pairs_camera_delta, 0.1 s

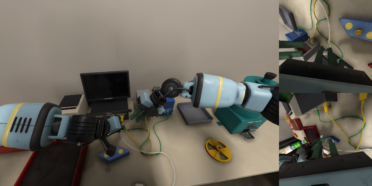R -18 111 503, -67 64 39, 73 46 50, 22. L -83 160 510, 38 29 88, -85 48 21, 16. Base. Camera 559, 0 -78 -62

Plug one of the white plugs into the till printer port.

R: position x=+14 y=+0 z=+4 rotation rx=+0.9 ry=+6.3 rz=-8.0 | L: position x=-26 y=-2 z=+32 rotation rx=-2.0 ry=-7.7 rz=+10.1 grip=-16 | base forward=+0 left=+0 turn_left=+0.0
